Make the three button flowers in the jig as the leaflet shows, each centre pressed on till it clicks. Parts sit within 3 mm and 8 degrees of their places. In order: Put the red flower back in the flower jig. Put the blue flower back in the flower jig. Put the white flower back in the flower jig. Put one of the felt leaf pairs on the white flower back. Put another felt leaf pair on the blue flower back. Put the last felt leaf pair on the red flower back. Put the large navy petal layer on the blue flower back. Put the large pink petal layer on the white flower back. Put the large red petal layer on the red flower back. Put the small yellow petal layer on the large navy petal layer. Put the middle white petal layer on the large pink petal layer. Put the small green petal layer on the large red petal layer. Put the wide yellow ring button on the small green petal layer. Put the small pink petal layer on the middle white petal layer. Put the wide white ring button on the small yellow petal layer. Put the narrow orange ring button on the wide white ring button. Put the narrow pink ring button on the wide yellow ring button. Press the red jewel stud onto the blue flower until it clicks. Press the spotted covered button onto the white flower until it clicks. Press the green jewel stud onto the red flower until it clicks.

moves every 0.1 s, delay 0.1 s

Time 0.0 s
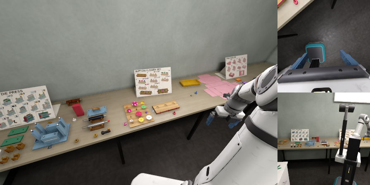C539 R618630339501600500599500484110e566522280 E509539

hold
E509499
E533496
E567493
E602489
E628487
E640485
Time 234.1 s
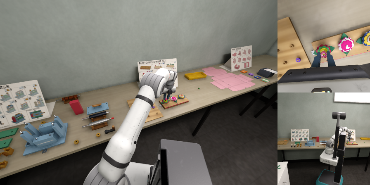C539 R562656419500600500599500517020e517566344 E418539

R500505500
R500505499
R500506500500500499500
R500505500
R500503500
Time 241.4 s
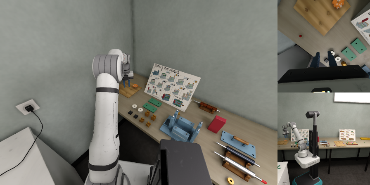C539 R475629427500600500599500514026e473544339 E418539

R449531512500499500500
R444534513
R445536513
R449540512
R457544510
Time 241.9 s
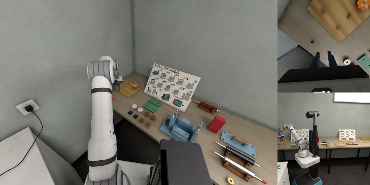C539 R449645433500600499599500515026e461556348 E418539

R473540507
R486532503501499500500
R496517501
hold
hold
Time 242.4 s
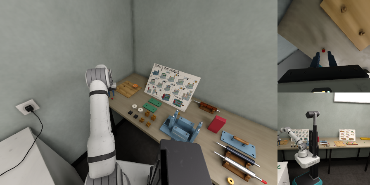C539 R439661435501600500599499516026e456564353 E418539

hold
R500500500
R500504500
R500512499
R499517498
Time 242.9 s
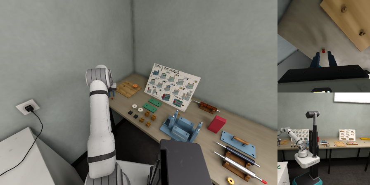C539 R439662436500600500599500516026e456564353 E418539

R499518498
R500514499
R500509500
R500504500500500501500
hold
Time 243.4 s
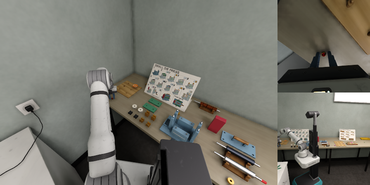C539 R439669435500600500599500516026e456567355 E418539

hold
hold
R500500500500500500474
hold
hold
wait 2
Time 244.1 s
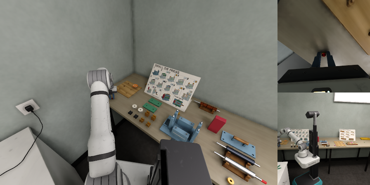C539 R439669435500600500599500516015e456567355 E418539

hold
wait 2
R501486500500501500500
R502469499500502500500
R510452493500504500500
R520446485500507499500
